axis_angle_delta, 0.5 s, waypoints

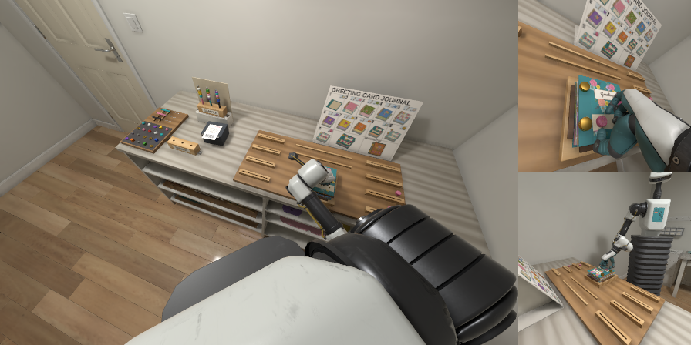R 308 -419 88, 1 0 -100, 25 -97 0, 19, tips 17 23 107, 17 70 108, 6 44 67, -10 41 59, -21 40 53. Base. Head -25 55. Camera 55 -35 733, 52 -24 -82, -42 -91 0

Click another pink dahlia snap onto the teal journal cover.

position: 0.0 -0.1 5.0; rotation: 0.54 0.84 0.00 0.5; gripper: 1.8; thumb: 0.0 0.1 0.0; index: 0.0 0.0 0.0; middle: 0.0 0.0 0.8; ring: 0.0 -0.1 0.6; little: 0.0 0.0 0.4
base: 0.0 0.0 0.0
